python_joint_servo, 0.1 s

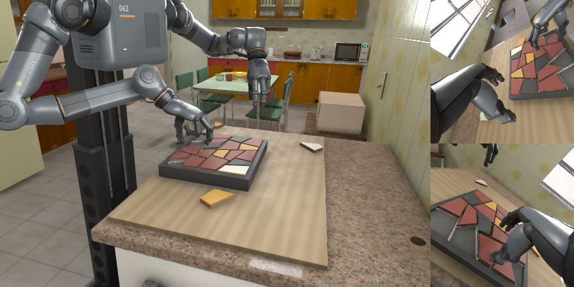R joints -10 39 -55 139 -16 -65 50, 353 -42 92, 9 14 -99, 94 30 13, 66, tips 17 6 124, 27 87 125, 6 88 125, -13 40 67. L joints -1 67 -11 139 66 -63 -2, 436 201 177, 0 1 -100, -64 77 0, 80, tips 16 1 124, 28 -95 125, 6 -95 125, -13 -40 66. Torso joints 882. Base. Camera 847 -752 414, -48 80 -36, 86 51 2
right.servo_j([-0.177, 0.676, -0.968, 2.422, -0.279, -1.136, 0.873])
right.gripper.move(0.066)
right.move_thumb(0.017, 0.006, 0.124)
right.move_index(0.027, 0.087, 0.125)
right.move_middle(0.006, 0.088, 0.125)
right.move_ring(-0.013, 0.040, 0.067)
left.servo_j([-0.026, 1.170, -0.193, 2.434, 1.158, -1.096, -0.029])
left.gripper.move(0.080)
left.move_thumb(0.016, 0.001, 0.124)
left.move_index(0.028, -0.095, 0.125)
left.move_middle(0.006, -0.095, 0.125)
left.move_ring(-0.013, -0.040, 0.066)
torso.move(0.882)
base.move(0.000, 0.000, 0.000)

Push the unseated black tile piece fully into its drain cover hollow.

right.servo_j([-0.095, 0.647, -0.917, 2.380, -0.179, -1.157, 0.844])
right.move_index(0.028, 0.087, 0.125)
left.servo_j([-0.028, 1.171, -0.192, 2.435, 1.157, -1.095, -0.029])
left.move_thumb(0.017, 0.001, 0.124)
